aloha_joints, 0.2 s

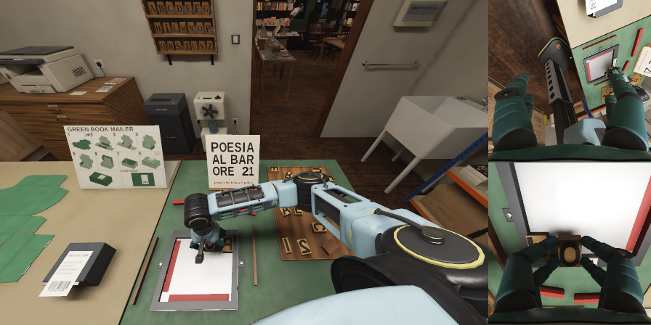R joints 54 22 -83 105 57 -91 14, 365 -14 60, 0 0 -100, 41 91 0, 31, tips 19 -23 130, 19 24 131, -19 24 131, -19 -23 131. L joints 95 119 -71 117 -57 109 -36, 245 434 349, 0 -39 -92, 72 -64 27, 112, tips 19 66 131, 19 -66 131, -19 -66 131, -19 66 131. Torso joints 801. Base. Camera 127 -32 654, 65 -30 -70, -42 -91 0
[1.650, 2.072, -1.244, 2.048, -0.990, 1.910, -0.622, 1.00, 0.019, 0.066, 0.131, 0.019, -0.066, 0.131, -0.019, -0.066, 0.131, -0.019, 0.066, 0.131, 0.949, 0.381, -1.442, 1.825, 0.987, -1.596, 0.252, 0.28, 0.019, -0.023, 0.130, 0.019, 0.024, 0.131, -0.019, 0.024, 0.131, -0.019, -0.023, 0.131, 0.801, 0.000, 0.000, 0.000]

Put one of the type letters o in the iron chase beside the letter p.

[1.650, 2.072, -1.244, 2.048, -0.990, 1.910, -0.621, 1.00, 0.019, 0.066, 0.131, 0.019, -0.066, 0.131, -0.019, -0.066, 0.131, -0.019, 0.066, 0.131, 0.925, 0.377, -1.460, 1.790, 0.960, -1.561, 0.244, 0.14, 0.019, -0.015, 0.128, 0.019, 0.009, 0.126, -0.019, 0.010, 0.127, -0.019, -0.009, 0.126, 0.801, 0.000, 0.000, 0.000]
